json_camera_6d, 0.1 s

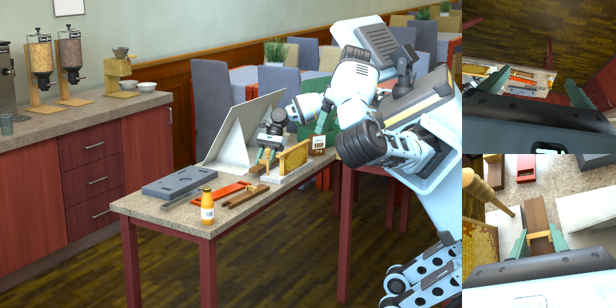R 129 38 2337, -35 90 -28, -84 -16 53, 41. L 285 -83 1683, -25 84 49, -61 25 -75, 110. Base. Camera 791, -1 -95 -31
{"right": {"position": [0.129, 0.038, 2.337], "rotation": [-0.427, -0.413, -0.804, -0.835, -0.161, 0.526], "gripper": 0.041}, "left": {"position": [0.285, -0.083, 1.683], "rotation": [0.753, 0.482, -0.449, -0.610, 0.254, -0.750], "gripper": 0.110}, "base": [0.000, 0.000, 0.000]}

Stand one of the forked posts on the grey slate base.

{"right": {"position": [0.129, 0.033, 2.335], "rotation": [-0.428, -0.412, -0.805, -0.835, -0.160, 0.526], "gripper": 0.031}, "left": {"position": [0.285, -0.083, 1.684], "rotation": [0.753, 0.482, -0.449, -0.610, 0.254, -0.750], "gripper": 0.110}, "base": [0.000, 0.000, 0.000]}
